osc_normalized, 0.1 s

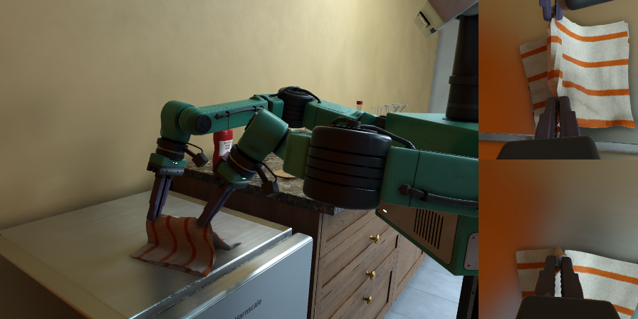R 580 -261 68, 24 10 -96, -60 -76 -23, 6. L 469 -174 88, 48 -19 -86, -61 -77 -17, 3. Camera 498 581 387, -12 -97 -22, -99 12 4

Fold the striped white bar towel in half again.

[0.088, 0.077, 0.045, 0.088, -0.066, -0.034, 0.89, 0.104, 0.080, 0.062, 0.055, -0.044, -0.027, 0.89]
